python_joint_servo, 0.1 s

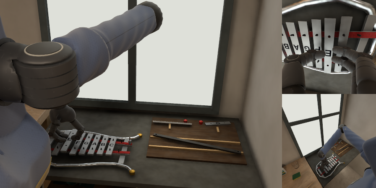R joints 96 21 -120 122 -71 -14 98, 581 -72 52, 10 -12 -99, -1 99 -12, 17, tips 0 -22 159, 15 18 160, -15 18 161. Torso joints 757. Base. Camera -580 -538 827, 90 11 -41, 13 -99 2
arm.servo_j([1.679, 0.359, -2.090, 2.132, -1.242, -0.251, 1.717])
arm.gripper.move(0.017)
arm.move_thumb(0.000, -0.022, 0.159)
arm.move_index(0.015, 0.018, 0.160)
arm.move_middle(-0.015, 0.018, 0.161)
torso.move(0.757)
base.move(0.000, 0.000, 0.000)

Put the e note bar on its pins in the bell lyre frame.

arm.servo_j([1.686, 0.361, -2.085, 2.137, -1.247, -0.243, 1.723])
arm.gripper.move(0.002)
arm.move_thumb(0.000, -0.006, 0.148)
arm.move_index(0.015, 0.007, 0.155)
arm.move_middle(-0.015, 0.008, 0.156)
